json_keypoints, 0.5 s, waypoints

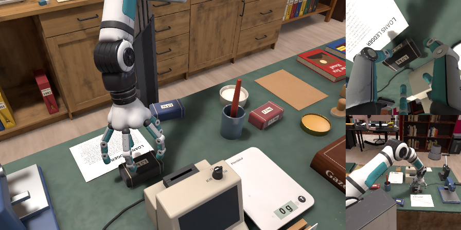R 163 -674 86, 18 -18 -97, 69 -68 25, 98, tips 0 -51 147, 75 -24 147, 35 49 147, -35 48 147, -76 -25 147. Camera 374 -1124 629, -19 73 -65, 97 24 -1
{"arm": {"points": [140.7, -652.7, 202.2, 122.1, -633.9, 71.1, 203.2, -714.1, 101.2], "thumb": [0.0, -51.3, 147.0], "index": [75.0, -24.1, 147.3], "middle": [35.2, 48.6, 146.8], "ring": [-35.1, 48.2, 146.9], "little": [-75.9, -24.7, 147.3]}}

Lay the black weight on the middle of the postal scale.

{"arm": {"points": [143.4, -652.9, 146.0, 125.0, -634.2, 15.0, 205.1, -715.1, 45.1], "index": [75.4, -24.1, 147.3], "middle": [34.9, 48.4, 146.8], "ring": [-34.9, 47.9, 146.9], "little": [-76.3, -24.8, 147.2]}}
